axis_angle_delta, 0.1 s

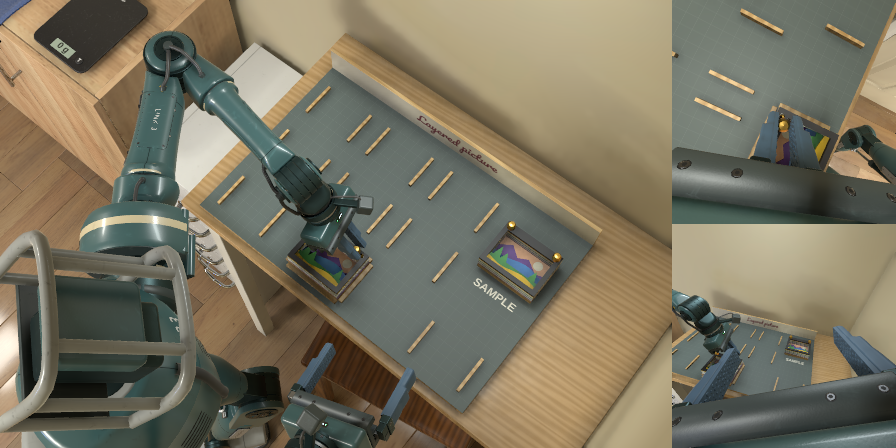R 376 -17 1288, 51 82 -26, 84 -42 34, 110. L 369 270 986, 39 -22 -89, -49 -87 0, 14. Base. Camera 381 -289 2379, -3 40 -92, 100 -5 -5

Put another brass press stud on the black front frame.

right position: 0.0 0.0 0.0
left position: 0.8 -0.3 -0.2; gripper: 1.0
base: 0.0 0.0 0.0
